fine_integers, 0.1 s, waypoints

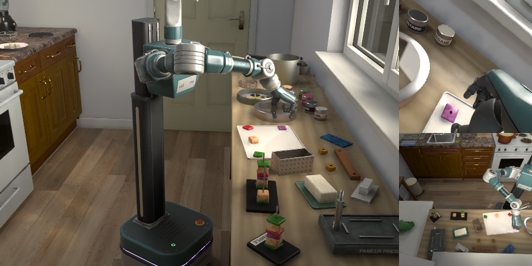R 537 68 924, -7 8 -99, 80 60 -1, 30, tips 15 15 124, 15 78 126, 6 43 74, -10 40 66, -21 39 60. Base. Camera 1142 -1425 1500, -51 77 -38, 83 56 1
53671,6849,92406,-13642,-27185,-646,3025,1495,1547,12443,1489,7799,12586,626,4344,7407,-976,4031,6576,-2114,3883,5952,0,0,0

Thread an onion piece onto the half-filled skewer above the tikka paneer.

53415,7536,90364,-13583,-27206,-680,3085,1502,1493,12460,1486,7800,12607,626,4429,7336,-981,4047,6583,-2099,3951,5867,3,46,3
